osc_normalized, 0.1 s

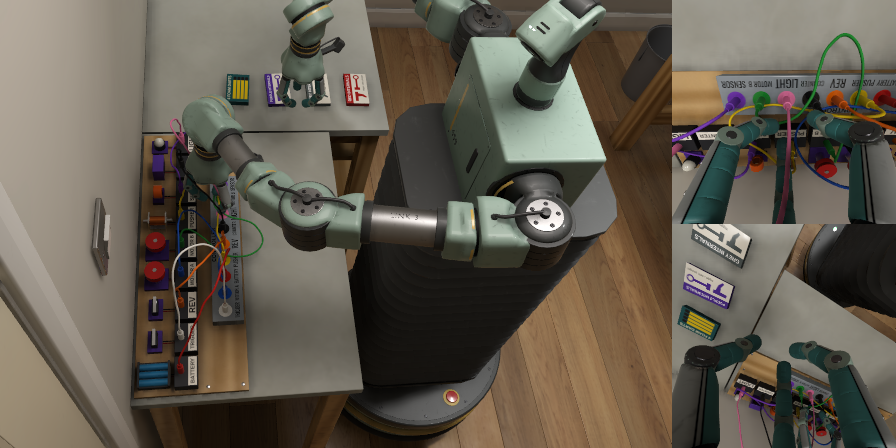R 372 -267 181, 0 0 -100, 0 100 0, 30, tips 0 -37 147, 14 8 147, -14 8 147. L 563 -78 93, 1 4 -100, -50 86 3, 30, tips 0 38 147, 14 -7 146, -13 -8 146. Base. Camera 534 718 1297, -16 -51 -85, -99 10 12

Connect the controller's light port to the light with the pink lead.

[0.000, 0.000, 0.000, 0.000, 0.000, 0.000, 0.58, 0.000, 0.000, 0.000, 0.000, 0.000, 0.000, 0.000, 0.000, 0.000, -0.003, 0.001, 0.015, 0.000, 0.000, 0.000, 0.58, 0.000, 0.000, 0.000, 0.000, 0.000, 0.000, 0.000, 0.000, 0.000, 0.000, 0.000, 0.000]
